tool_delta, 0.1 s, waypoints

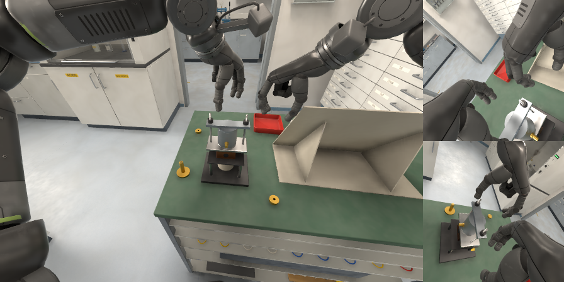R 154 202 334, 0 100 0, -71 0 70, 41, tips 15 19 124, 24 75 125, 7 75 125, -10 40 66, -22 39 59. L 38 187 376, -1 100 0, -55 0 -83, 71, tips 15 -4 124, 24 -90 125, 6 -89 126, -10 -40 66, -21 -39 60. Base. Head 18 37. Camera 464, -2 66 75, 100 3 0

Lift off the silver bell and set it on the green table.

R500500500500500499499t500500500i500499500m500500500r500500500l500500500 L504503515500500501501t500500500i499499500m500499500r500500500l500500500 B500500500 E498499
